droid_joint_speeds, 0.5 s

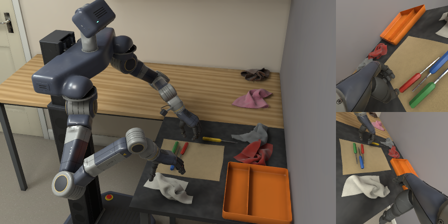R joints 75 53 -65 113 74 -88 -21, 422 -249 153, 0 0 -100, 71 71 0, 96, tips 15 -12 123, 21 106 124, 4 106 125, -13 107 122, -28 104 102. L joints 58 48 -98 121 21 -82 48, 423 130 60, 1 4 -100, -99 17 0, 31, tips 15 -24 124, 21 -70 125, 4 -70 125, -12 -70 122, -27 -72 110. Torso joints 536. Base. Camera 761 -1295 1129, -25 81 -54, 96 29 -1

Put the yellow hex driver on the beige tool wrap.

[0.00, 0.00, 0.00, 0.00, 0.00, 0.00, 0.00, 0.00, 0.000, 0.000, 0.000, 0.000, 0.000, 0.000, 0.000, 0.000, 0.000, 0.000, 0.000, 0.000, 0.000, 0.000, 0.000, 0.22, 0.28, 0.03, -0.14, 0.63, 0.51, -0.74, 0.68, 0.000, 0.000, 0.000, 0.000, 0.000, 0.000, 0.000, 0.000, 0.000, 0.000, 0.000, 0.000, 0.000, 0.000, 0.000, 0.000, 0.000, 0.000, 0.000]
